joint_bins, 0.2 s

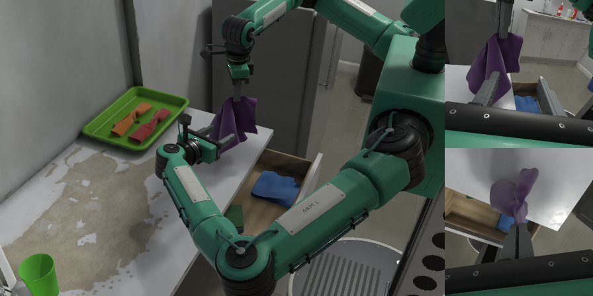R joints 108 19 -97 99 -74 87 -135, 536 -3 986, 0 -1 -100, 54 -84 1, 2. L joints 68 60 -76 103 158 -60 -88, 519 155 959, -22 -96 -17, -98 22 1, 60. Torso joints 537. Base. Camera 124 1059 1692, 31 -72 -62, -92 -40 1

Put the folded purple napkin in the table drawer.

128 128 132 132 128 130 113 9 128 128 128 128 128 128 128 138 128 128 128 128
